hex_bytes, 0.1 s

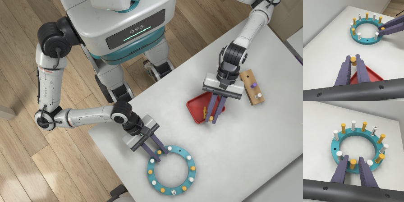R 23 1182 31, 52 68 -52, -71 0 -70, 30. L 203 1097 156, -19 71 -68, -96 0 26, 14. Base. Camera 1221, -1 98 20, 100 1 0

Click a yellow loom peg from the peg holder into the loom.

800800800800800800C458B987D8BF7A280683AFF1800800800
